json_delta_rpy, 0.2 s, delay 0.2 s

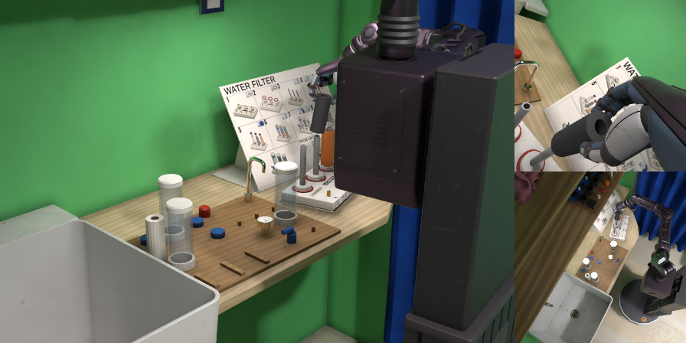R 470 -491 257, 14 6 -99, 91 39 16, 31, tips 12 17 104, 20 60 105, 5 61 105, -9 35 47, -18 35 43. Base. Camera -425 1012 733, 55 -75 -36, -81 -59 0

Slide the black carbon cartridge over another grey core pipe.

{"arm": {"position": {"x": -1.4, "y": 0.8, "z": -7.2}, "rotation": {"roll": -0.6, "pitch": 0.1, "yaw": 0.0}, "grip": 0.20}}
